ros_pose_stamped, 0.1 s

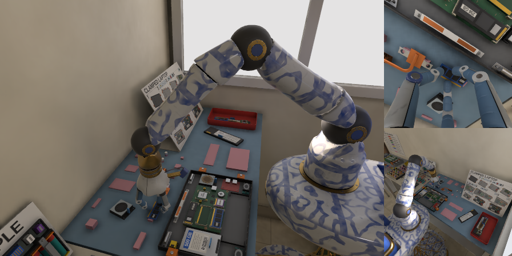R 547 161 824, 1 -11 -99, 1 99 -11, 23, tips 0 -18 147, 17 8 147, -19 10 147. Base. Camera 303 649 1401, 23 -84 -50, -97 -26 0
pose: {position: {x: 0.5466, y: 0.1606, z: 0.8238}, orientation: {x: 0.004, y: 0.998, z: -0.057, w: 0.004}}
gripper: {position: 0.0228}
thumb: {thumb_x: 0.0000, thumb_y: -0.0179, thumb_z: 0.1467}
index: {index_x: 0.0166, index_y: 0.0083, index_z: 0.1468}
middle: {middle_x: -0.0193, middle_y: 0.0100, middle_z: 0.1469}
base: {forward: 0.0000, left: 0.0000, turn_left: 0.000}

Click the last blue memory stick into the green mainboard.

pose: {position: {x: 0.5466, y: 0.1605, z: 0.8263}, orientation: {x: 0.004, y: 0.998, z: -0.057, w: 0.004}}
gripper: {position: 0.0083}
thumb: {thumb_x: 0.0000, thumb_y: -0.0125, thumb_z: 0.1444}
index: {index_x: 0.0067, index_y: 0.0039, index_z: 0.1426}
middle: {middle_x: -0.0096, middle_y: 0.0054, middle_z: 0.1433}
base: {forward: 0.0000, left: -0.0002, turn_left: 0.000}
